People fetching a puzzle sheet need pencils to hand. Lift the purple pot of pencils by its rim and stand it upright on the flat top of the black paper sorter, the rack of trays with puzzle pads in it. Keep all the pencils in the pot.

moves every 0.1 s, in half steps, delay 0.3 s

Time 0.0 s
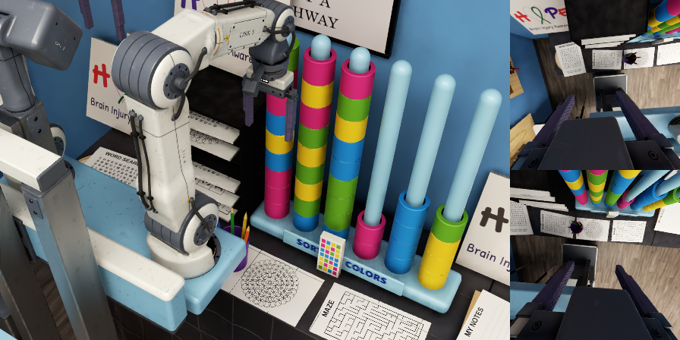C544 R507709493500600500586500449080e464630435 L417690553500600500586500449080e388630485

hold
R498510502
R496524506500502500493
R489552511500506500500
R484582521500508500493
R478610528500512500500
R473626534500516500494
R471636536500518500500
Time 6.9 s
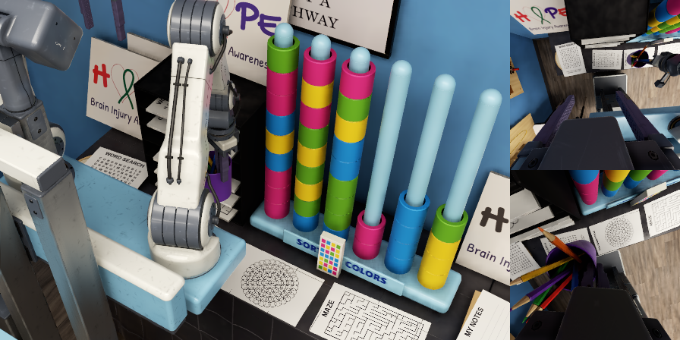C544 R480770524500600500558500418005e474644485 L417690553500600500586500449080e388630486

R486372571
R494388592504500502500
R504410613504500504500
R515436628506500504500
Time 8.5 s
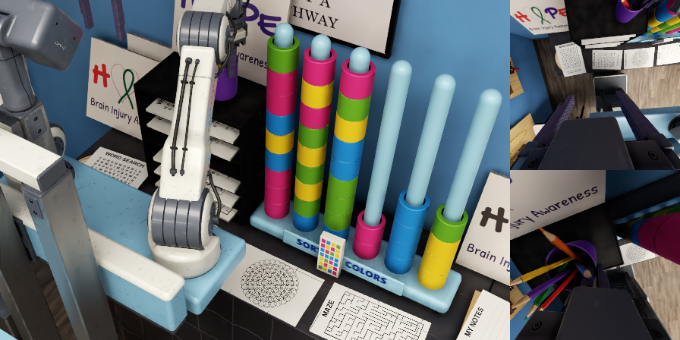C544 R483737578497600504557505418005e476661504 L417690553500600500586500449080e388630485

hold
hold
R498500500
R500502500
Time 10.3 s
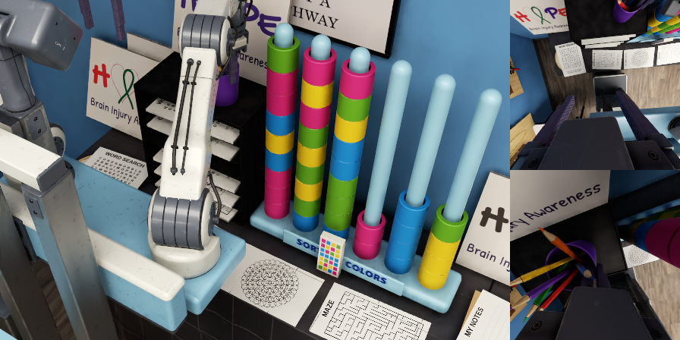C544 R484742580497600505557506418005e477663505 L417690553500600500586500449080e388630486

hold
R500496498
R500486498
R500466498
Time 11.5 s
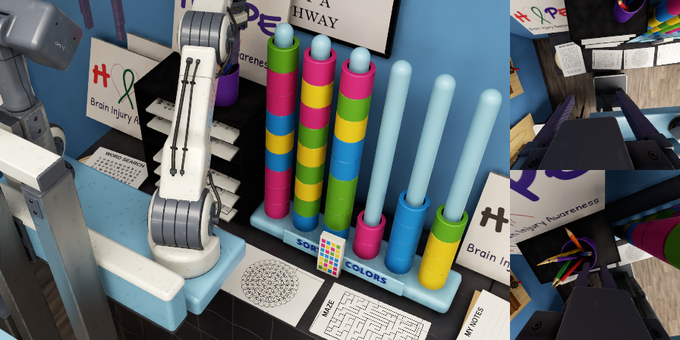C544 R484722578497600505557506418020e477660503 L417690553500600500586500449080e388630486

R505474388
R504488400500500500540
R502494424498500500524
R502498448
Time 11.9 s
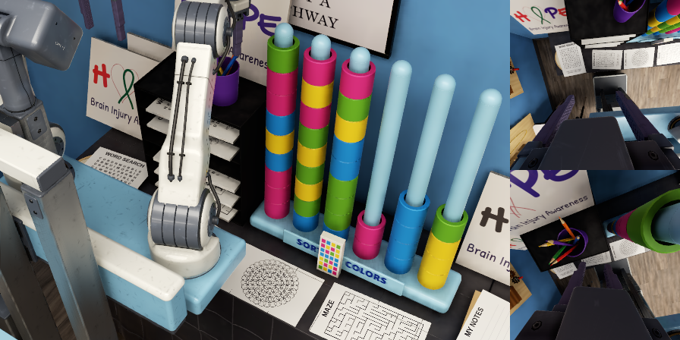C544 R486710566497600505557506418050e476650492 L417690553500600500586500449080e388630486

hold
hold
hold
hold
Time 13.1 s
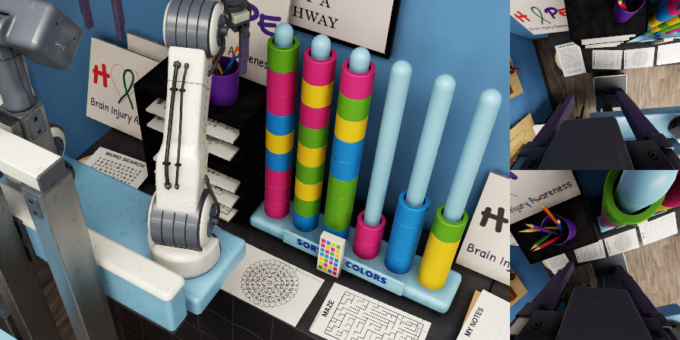C544 R486709553497600505557506418080e475640478 L417690553500600500586500449080e388630486

done
